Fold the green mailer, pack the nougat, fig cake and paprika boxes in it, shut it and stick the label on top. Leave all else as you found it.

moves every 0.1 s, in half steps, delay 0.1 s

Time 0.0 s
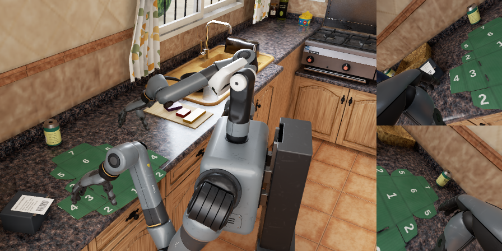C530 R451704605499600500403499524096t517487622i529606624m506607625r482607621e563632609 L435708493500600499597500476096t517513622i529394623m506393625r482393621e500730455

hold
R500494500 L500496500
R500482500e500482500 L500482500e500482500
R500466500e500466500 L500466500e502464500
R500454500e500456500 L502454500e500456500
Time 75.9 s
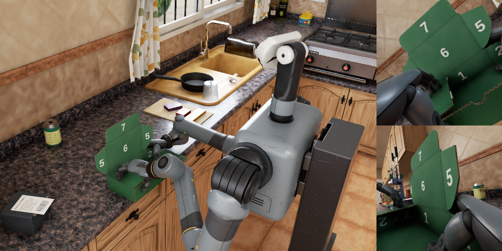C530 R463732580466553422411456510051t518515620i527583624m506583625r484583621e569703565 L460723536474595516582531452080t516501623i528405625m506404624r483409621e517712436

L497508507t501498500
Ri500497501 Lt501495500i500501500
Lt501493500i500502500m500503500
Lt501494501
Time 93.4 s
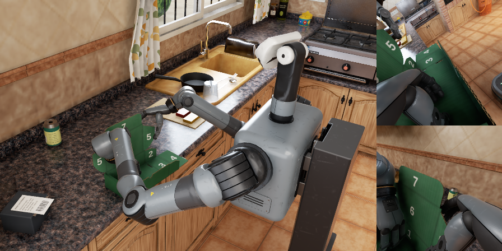C530 R466700586469587462406478526064t517506624i527587625m506587624r484587621e583700576 L454734546503599483445488417030t517477624i526430625m506430624r485428621e476682458

R497504507 L500528500m500476505r500499500
Rt500501500i500498500m500498500r500499500 Lm500475505r500499500
R495506507500490500500t500502500m500499500r500498500
R494506509500480502500t500510500i500494500m500497500r500495500
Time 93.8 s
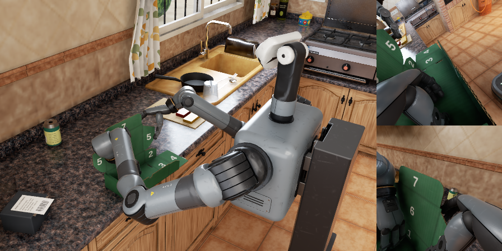C530 R467700586470587461405477523062t517507624i527586625m506586624r484586621e583699576 L454734546503599483445488417030t517477624i526430625m506430624r485428621e476682459

R493506514498474502500t500503500i500496500m500497500r500497500 Lr500500501
R493504514498474502500t500503500i500496500m500495500r500495500
R493504514498474502500t500502499i500497500m500495500r500496500 Lm500474505r500501500
R494504511500474502500t500502500i500498500m500499500
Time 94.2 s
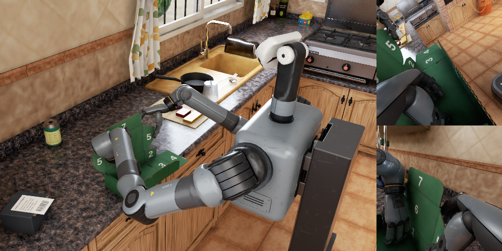C530 R466700587476586456403475504053t517512624i527581625m506582624r484581621e579695581 L454734546503599483445488417030t517477624i526430625m506430624r485428621e476682459

R490504512500470502500t500512499i499493500m500498500 Lm500474504
R488504513498464500500t499500500i500499500m500500501
R484502513498462500500t500509499i500494500m500496500
R484502513498462500500t500496500i500502500m500499500 Lr500501500
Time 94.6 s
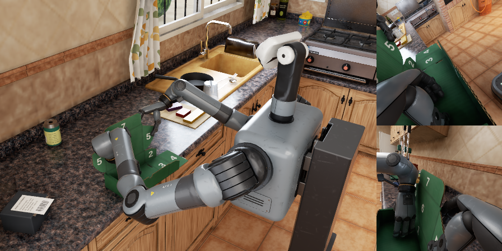C530 R465700589487586451406474480045t517517623i526577625m506580625r484580621e571689585 L454734546503598483445488417030t517477624i526430625m506430624r485429621e476682459

R484504511500462500500t500496500 Lm500473505
R480504512500462500500t500494500i500503500 L500528498
R476504515498462500500t499496500i500502500
R475504515498462500500i500502500
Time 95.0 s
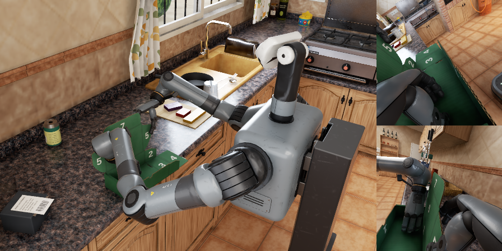C530 R462700590501586449415473454049t517513623i526579625m506579625r484580621e557678587 L454734546503599483445488417030t517477624i526430625m506430624r485429621e476682459

R482504510500476500500
R489504506
R499506504500512500500t499500500r500499500
R507506503500530498500t500506500i500497500m500499500r501494500
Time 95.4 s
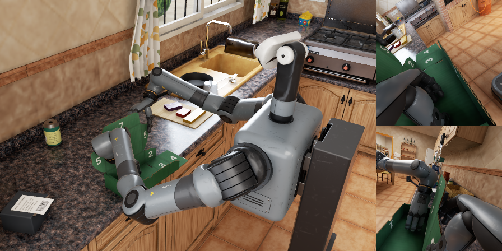C530 R461700591503586449417473450052t517512623i527580625m506579625r485579621e552674586 L454734546503599483445488417030t517477624i526430625m506430624r485429621e476682459

R512506500501538496500t500511499i500494499m500497499
R512506498501538496500t501514498i499492499m500496499
R511506496500538498500t501509499i500495500r500504500 L500528498
R512506500500538498500t500503500i500499500m500499500
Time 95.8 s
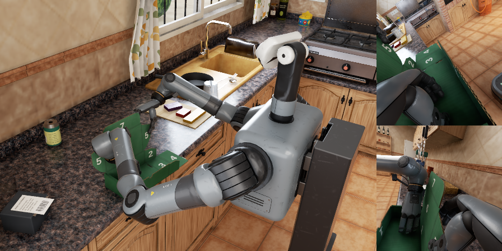C530 R464700589491586450407475473034t517524622i526573624m506576624r485575621e567686586 L454734546504598483445488417031t517477624i526430625m506430624r485429621e476682459

R516510511499536494500t500498501i500501501m500501501 Lm500473504
R517514525498534492500t499495501i500502500r500501500 L500528500
R519518533498534490500t499490501i501506500m500504501r500502500
R519520533498532488500t500495501i500502500m500499500r500498500
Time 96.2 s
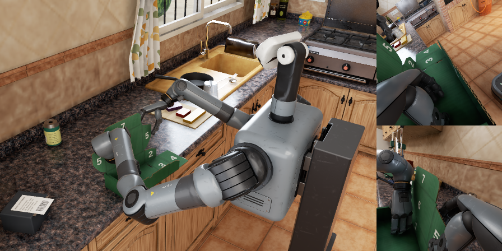C530 R468701593483587453402480499040t517520623i526576625m506577625r485579621e578691585 L454734546503598483445488417031t517477624i526430625m506430624r485429621e476682459

R516530529496532491500t500494500i500503500m500502500r500501500 Lm500473505
R511540524497534495500t500499500i500499500m500499500r500498500
R508550519497534496500
R507556515498534498500t500502500m500498500r500498500
